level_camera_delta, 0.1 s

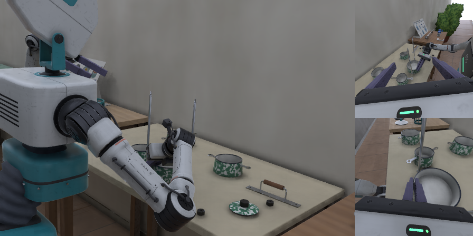R -68 540 1382, -42 61 67, 89 12 45, 7. L -282 230 1454, 89 39 -23, -23 -4 -97, 128. Base. Camera 588, 1 25 97, 100 -6 0

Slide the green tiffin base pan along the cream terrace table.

R500499500501500499518 L500500500 B500500500
